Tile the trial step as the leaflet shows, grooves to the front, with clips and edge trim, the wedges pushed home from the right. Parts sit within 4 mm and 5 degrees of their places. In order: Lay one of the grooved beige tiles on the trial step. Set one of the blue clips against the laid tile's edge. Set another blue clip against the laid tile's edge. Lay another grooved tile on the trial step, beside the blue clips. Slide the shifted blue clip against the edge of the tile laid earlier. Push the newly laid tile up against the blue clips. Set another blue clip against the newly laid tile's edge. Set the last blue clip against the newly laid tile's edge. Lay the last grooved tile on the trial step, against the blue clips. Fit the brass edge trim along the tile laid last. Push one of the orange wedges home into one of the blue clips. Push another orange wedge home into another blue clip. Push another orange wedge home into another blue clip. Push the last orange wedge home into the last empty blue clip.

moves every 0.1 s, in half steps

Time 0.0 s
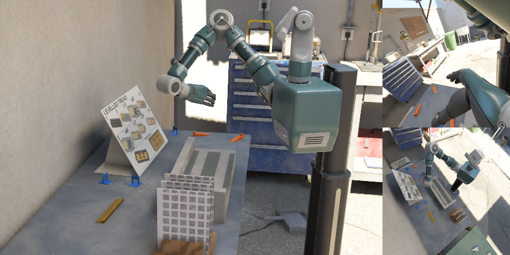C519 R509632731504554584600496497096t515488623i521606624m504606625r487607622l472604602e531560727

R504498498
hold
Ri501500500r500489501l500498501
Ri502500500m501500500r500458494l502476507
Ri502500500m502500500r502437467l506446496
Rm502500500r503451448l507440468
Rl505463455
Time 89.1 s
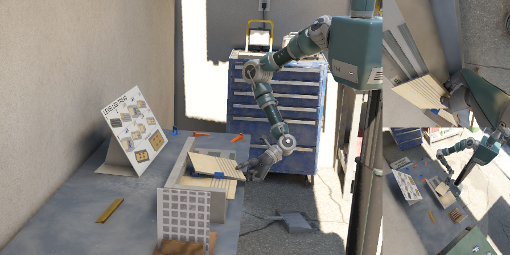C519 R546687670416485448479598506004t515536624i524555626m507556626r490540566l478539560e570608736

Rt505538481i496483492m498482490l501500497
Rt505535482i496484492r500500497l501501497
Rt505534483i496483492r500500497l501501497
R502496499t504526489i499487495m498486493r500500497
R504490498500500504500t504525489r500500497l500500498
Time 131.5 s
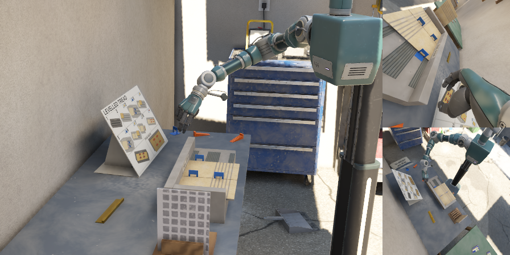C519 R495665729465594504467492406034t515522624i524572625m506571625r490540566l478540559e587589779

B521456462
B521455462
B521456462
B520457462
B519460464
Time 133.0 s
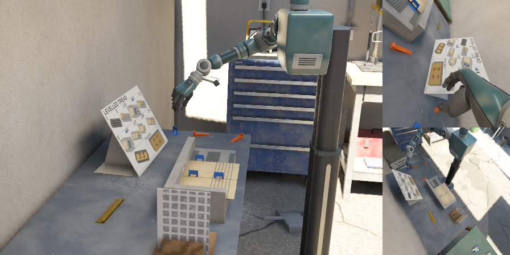C519 R490665795467594512446492416034t515522624i524572625m506571625r490540566l478540559e591589826

hold
hold
hold
hold
R497516515502506499500
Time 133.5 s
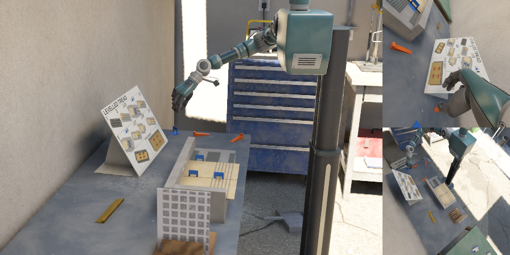C519 R490665796467594512446492417034t515522624i524572625m506571625r490540566l478540559e591589826

R492536536504512498500
R488554557504518495500
R485564569504522495500
R483570573504524495500
R485568569506524494500
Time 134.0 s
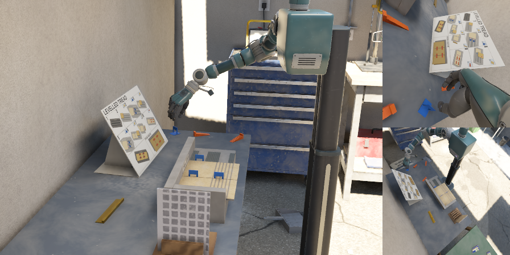C519 R486680812474594520432497426034t515522624i524572625m506571625r490540566l478540559e588599821

R488554554504518495500
R494536535504512498500
R498516517
R502504504503502501500
hold
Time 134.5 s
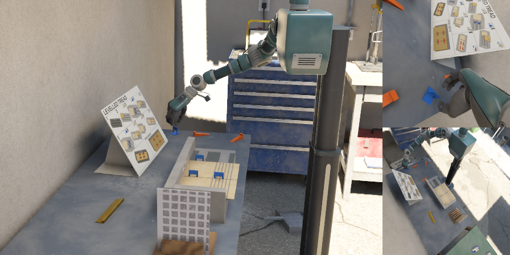C519 R484689821478594524425500433034t515522624i524572625m506571625r490540566l478540559e584605817

hold
R501496497
hold
R501504497t500505500i500497500m500495500
R502518499502498499500
R502526499502496499500i500497500m500495500
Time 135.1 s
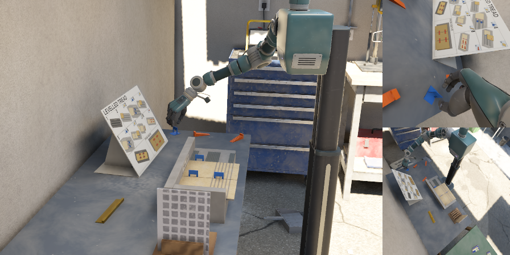C519 R484691821478594525426500433028t515526624i524569625m506567625r490540566l478540559e583607816

R501528497t500504500i500497500m500495500
R502522499i500497500m500495500
R502514499t500503500i500497500m500495500
R502506499t500504501i500497501m500495500
R503502496t500504500i500497501m500495500
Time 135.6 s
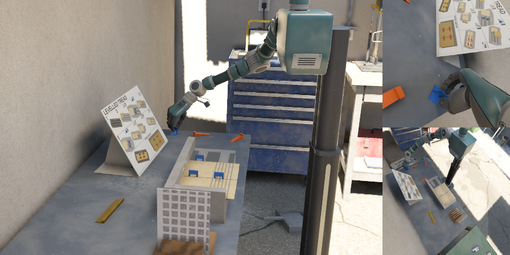C519 R484696821478594525427501432016t515531625i524565626m506559626r490540566l478540559e581611813

Rt500505500i500496500m500495500
Rt500506500i500494500m500495500
Ri500494500m500494500
Rt500505500i500494500
Rt500505500i500494500
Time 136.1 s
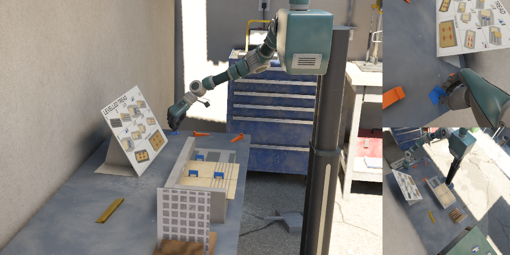C519 R484696821478594525427501432001t515538625i524557626m506552626r490540566l478540559e581611813

Ri500494500
Rt500504499i499497499m500497499
Rt501510496i498496498m500494497r500500499l500500499
Rt501515494i498495497m499492496r500500497l501500497
R503498496t501516494m499492496
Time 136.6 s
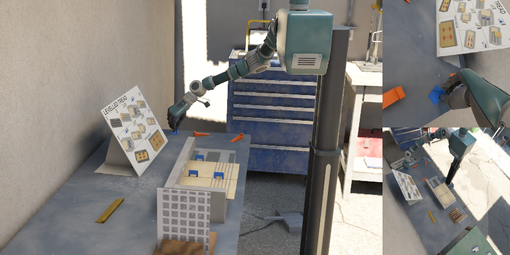C519 R484696821478594525427501432000t515540624i523554625m506551626r490540564l479540557e581611813

Ri499493497m499491495r500500497
Rr500500497l500500498
R504496498l500500498
Rm498491496r500500497l500501498
R503494496
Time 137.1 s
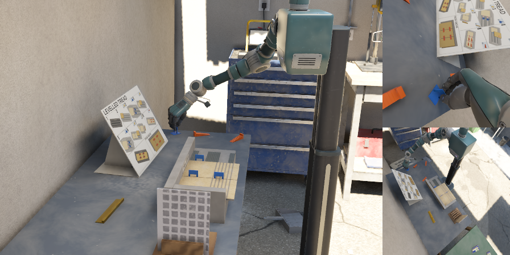C519 R484696821478594525427501432000t516540625i524554625m507551626r490540560l479540554e582611813

R502480495r500501497l500501498
R502460492500498500500
R507442471501492502500e517458532
R513436445500484504500i499494498r499501499l500501498
R521454421501476506500
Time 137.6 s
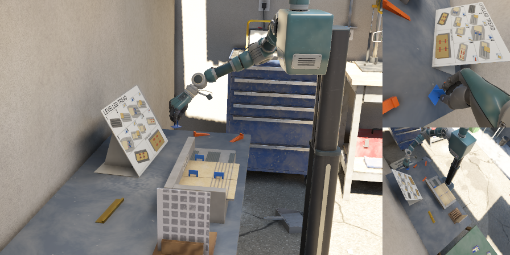C519 R485686815475594524431500428000t516540625i524554625m506551626r490541557l478541552e586602820

R523478408501474506500
R519492422500478504500i498494498r500501499
R513494445499484503500
R507496471499492503500
hold
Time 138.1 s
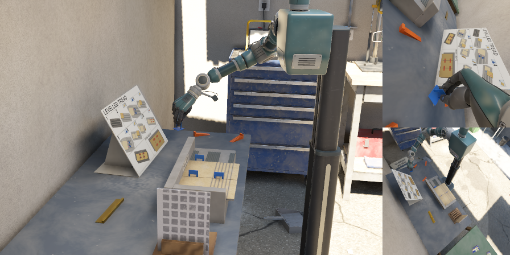C519 R489683799467592519444498417000t515540625i524554625m506550626r490542556l478542551e589601821

R503498496
hold
B499501500
B495506501
B488515504
B479525507
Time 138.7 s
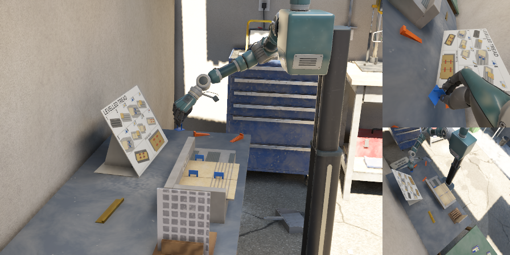C519 R490683796467593519444497417000t515540625i524554625m506550626r490542556l478542551e591600818

B471535509
B466542510
B462547512
B460548512
B461547512
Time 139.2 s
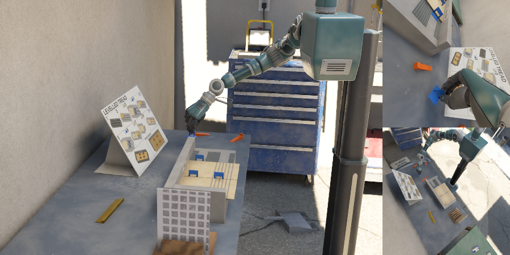C519 R506682767466592518448497415000t515540625i524554625m506550626r490542556l478542551e604600795

B464543511
B468538510
B475531508
B483522506
B491511503
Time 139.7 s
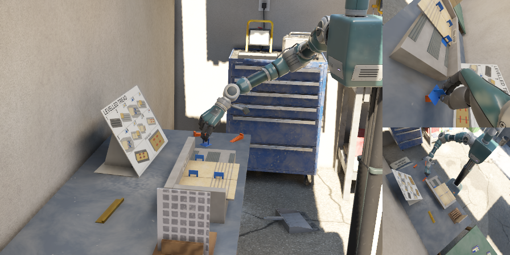C519 R519682745466592517451497413000t515540625i524554625m506550626r490542556l478542551e617601775

hold
hold
hold
hold
hold
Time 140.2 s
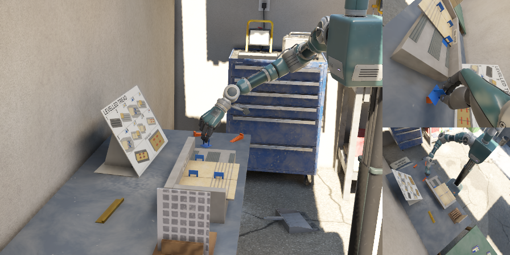C519 R519683745466593516451497413000t515540625i524554625m506550626r490542556l478542551e617601774

hold
hold
hold
Ri499495498m499491494r500501500
hold
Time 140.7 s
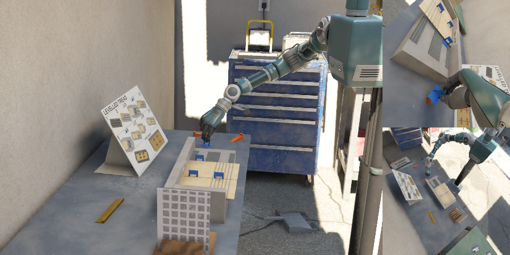C519 R520683744466593516451497413000t515540625i524554625m506550626r490543556l478542551e617601774

R504488491500498500500
R507472480501494502500
R514456463499490503500
R520448441500484504500
R525454425498478505500
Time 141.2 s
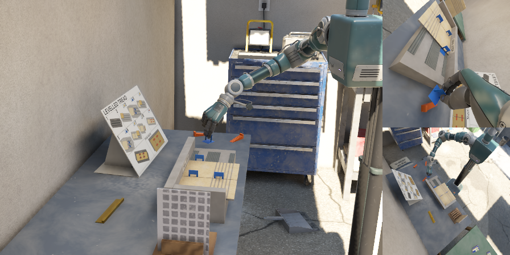C519 R522676738464592514456496410000t515540625i524554625m506550625r490543556l478542551e618596777

R528472412498474505500
R528486405499472507500
R529494402498470508500
R530498404497470506500
R530498404497470506500
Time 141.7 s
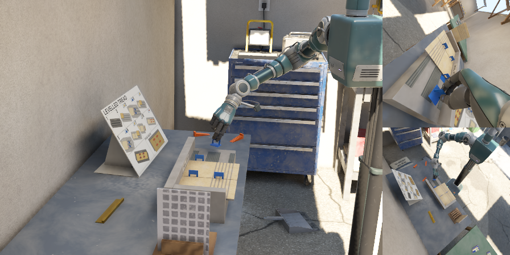C519 R528671714456590503480493402000t515540625i524554625m506550625r490543556l478542551e618599775

R528502410497472506500
R528508417496476505500
R521516438497482504500
R513526466499490503500
R506524485
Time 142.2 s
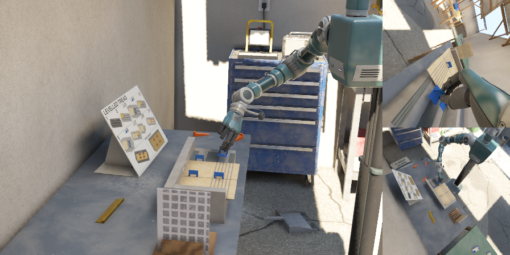C519 R535673694452587491502491400000t515540625i524554625m506550625r490543556l478542551e616608769

R503512496500498500500
hold
hold
R503498496
hold
hold
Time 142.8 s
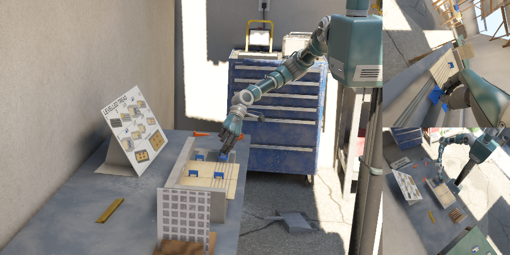C519 R535676693452587490503490401000t515540625i524554625m506550625r490543556l478542551e616609769

R501508490508498498500
R499518485514494497500
R498516488512496498500
R501510493506498499500
R504506495503500496500
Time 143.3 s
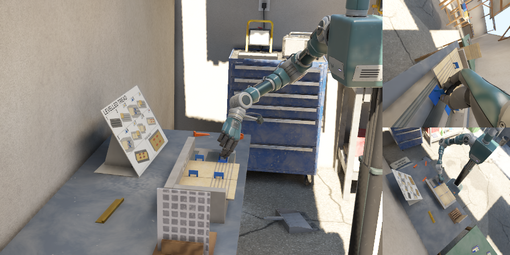C519 R534679691454589496506498400000t515540625i524554625m506550625r490543556l478542551e613611766

R504502498500500496500
R502502499498500492500
R499502498498500488500
R498502496498500488500
R496504497498500488500
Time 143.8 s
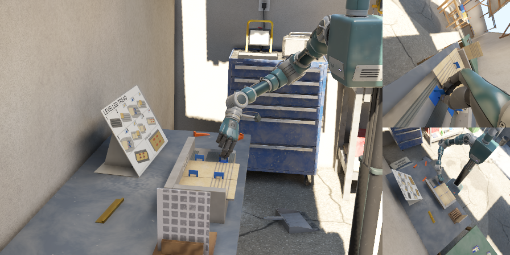C519 R534680691462592494506496400000t515540625i524554625m506551625r490543556l478542551e610612765

hold
hold
hold
R502504495
R501504490
R501502481
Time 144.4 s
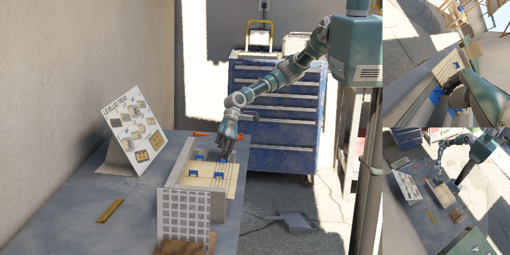C519 R534680690465593494506495400000t515540624i524554625m506551625r490543556l478542551e609613764

R500502475
R499504473t500515494m499491496
R498504476
R498504480
R501504486
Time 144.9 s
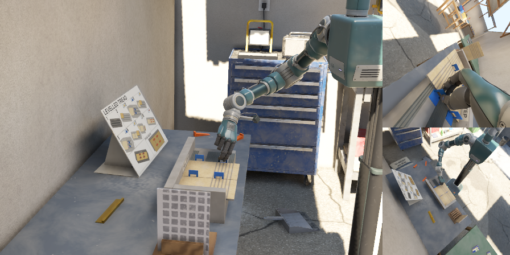C519 R533680685465593494506496400000t515540624i524554625m506550625r490543556l478542551e607615761

hold
hold
R502502495t501512496i500497499m500494497
Rt500504499i500499500m500498499
R503494496t500499500i500501500m500501500
R504488498t500499500i500502500
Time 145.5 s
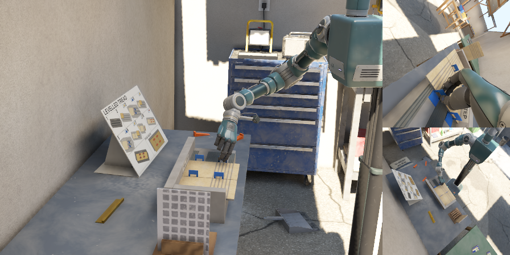C519 R533680684465593494505496400000t515538625i524554625m506551626r490543556l478542551e607615761

R502488499500500500500t500499500i500502500m500502500
Rt500499500i500503500m500503500
Rt500495499i500506500m500507500r500499501l500499501
Rt500493499i500507500m500511500r500500503
Rt500495500r500498506l501498505
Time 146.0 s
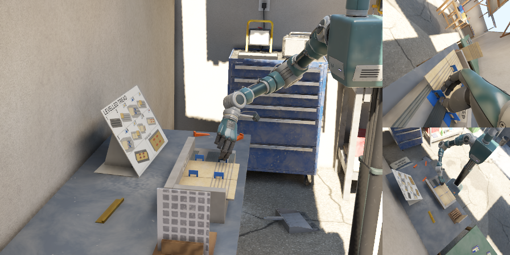C519 R533678684465593494506496400009t515534624i524559625m506556625r490543557l478541551e607615761

Rm500505500r500499503l501499504
Rr500497504l501499506
R503500501r500499505
Rl500499503
Rr500500502
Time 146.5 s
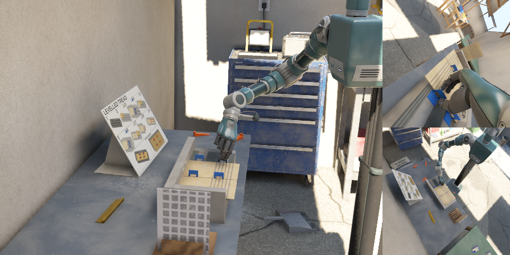C519 R533678684465593494506496400018t515530625i524563625m506563625r490540565l479539559e607615761

Rr500500501l500500501
hold
R502488495t500495500i500505500m500505500
R501468490t500491500i500509500m500509500
R500456470500498500500
R498460442500496500500
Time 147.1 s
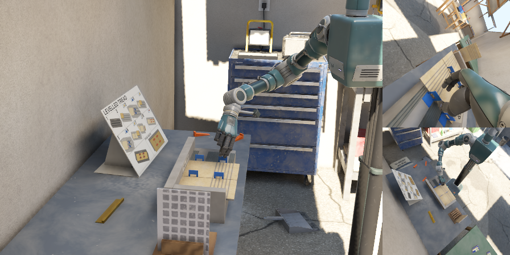C519 R532673682465593494506496400033t515523625i524571625m506571625r490540566l479539560e605614761

R496466416502494499500
R493468404502494499500
R495468398502494499500
R496470400502494499500
R496470400500494500500
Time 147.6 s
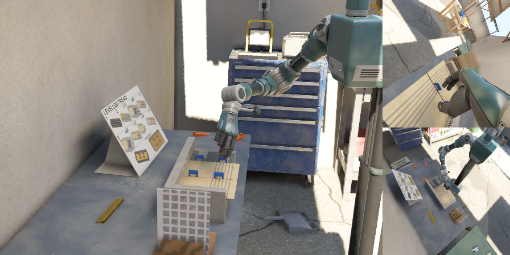C519 R531665660466594494511497401036t515521625i524572625m506572626r490540566l479539560e593621747

R494470401501494502500
R495470403501494502500
R495472407502494499500
R497474420502494499500
R498482442
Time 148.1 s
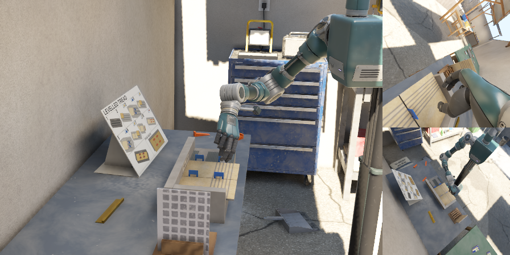C519 R528657632466594493517499401036t515521625i524572625m506572626r490540566l479539560e581623727

R500490466
R501494486
hold
hold
hold
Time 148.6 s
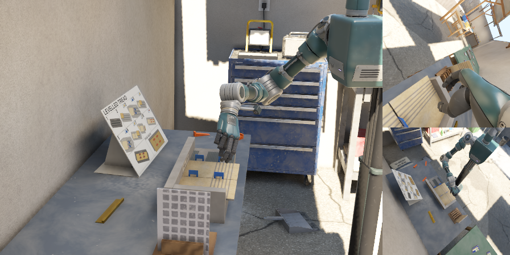C519 R528655628466594493517499401036t515521625i524572625m506572626r490540566l479539560e579623724

B500502499
B500508495
B500517489
B500527483
B501536478
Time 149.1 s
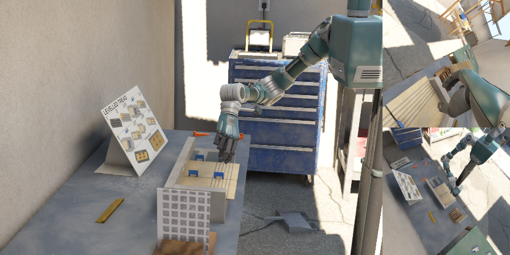C519 R528655626466594494514498401036t515521625i524572625m506572626r490540566l479539560e581623719

B501543474
B501550469
B502555466
B502559463
B502562461
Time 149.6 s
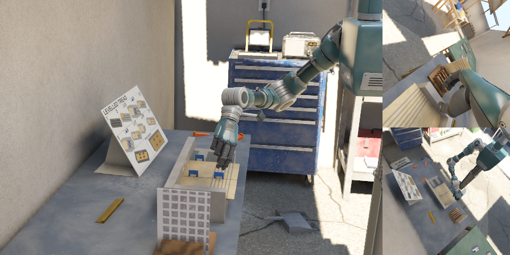C519 R525655612466594498502498400036t515521625i524572625m506572626r490540566l479539560e589623699

B502564460
B503564460
B503563460
B502561461
R502500499 B502558463
